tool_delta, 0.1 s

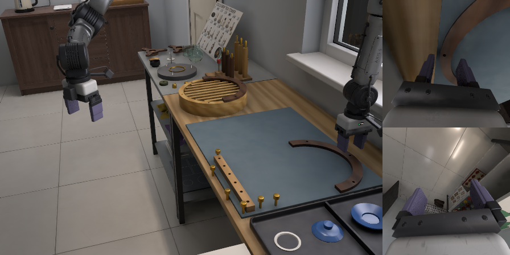R -341 471 1024, 0 100 0, 83 0 -56, 94. L 472 612 1012, 0 100 0, -96 0 -27, 48. Base. Camera 669, -2 46 89, 100 4 0

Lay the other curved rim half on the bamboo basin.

R500500500 L501499526500500500500 B500500500
